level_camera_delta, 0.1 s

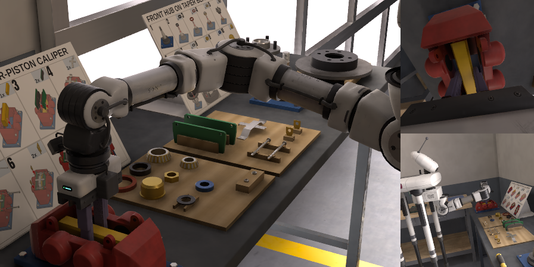R -179 584 942, 0 100 -1, 48 1 88, 27. Base. Camera 1536, 0 40 92, 100 0 0

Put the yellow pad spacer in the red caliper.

R501501501501500500511 B500500500
